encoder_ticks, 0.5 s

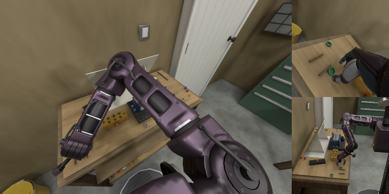R joints 102 -1 -120 119 48 -72 119, 388 114 60, 0 -1 -100, 96 27 -1, 25, tips 12 13 105, 12 65 105, 6 37 62, -8 33 55, -18 33 50. Torso joints 659. Base. Head -32 47. Camera 119 -43 540, 58 -36 -73, -53 -85 0
3203,2036,684,3398,2595,1230,3398,25,12,13,105,12,65,105,6,37,62,-8,33,55,-18,33,50,659,0,0,2048,1684,2582

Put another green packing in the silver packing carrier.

3194,2034,679,3395,2583,1229,3402,25,12,13,105,12,66,105,6,37,62,-8,34,55,-18,33,50,659,0,0,2048,1684,2582
